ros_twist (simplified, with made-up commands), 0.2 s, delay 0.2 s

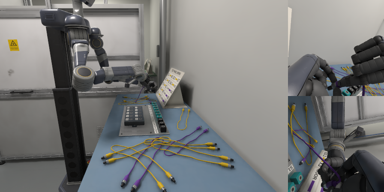R 483 -78 173, 59 37 -72, -26 93 26, 1, tips 15 35 124, 16 57 126, 6 44 68, -10 40 60, -21 39 54. L 495 -79 148, -23 -91 -34, -88 34 -33, 2, tips 18 -34 107, 18 -58 107, 6 -45 62, -10 -43 56, -22 -42 51. Base. Camera 395 -1159 405, 5 96 -26, 100 -5 -1

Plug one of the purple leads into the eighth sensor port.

right_twist: {linear: {x: 0.000, y: 0.000, z: 0.000}, angular: {x: 0.00, y: 0.00, z: 0.00}}
right_gripper: {position: 0.000}
right_thumb: {thumb_x: 0.000, thumb_y: -0.025, thumb_z: 0.010}
right_index: {index_x: -0.002, index_y: 0.021, index_z: 0.011}
right_middle: {middle_x: 0.000, middle_y: 0.000, middle_z: -0.010}
right_ring: {ring_x: 0.000, ring_y: 0.005, ring_z: -0.004}
right_little: {little_x: -0.002, little_y: 0.005, little_z: -0.006}
left_twist: {linear: {x: 0.000, y: 0.000, z: 0.000}, angular: {x: 0.00, y: 0.00, z: 0.00}}
left_gripper: {position: 0.000}
left_thumb: {thumb_x: 0.000, thumb_y: 0.000, thumb_z: 0.000}
left_index: {index_x: 0.000, index_y: 0.000, index_z: 0.000}
left_middle: {middle_x: 0.000, middle_y: 0.000, middle_z: 0.000}
left_ring: {ring_x: 0.000, ring_y: 0.000, ring_z: 0.000}
left_little: {little_x: 0.000, little_y: 0.000, little_z: 0.000}
cmd_vel: {linear: {x: 0.000, y: 0.000}, angular: {z: 0.00}}
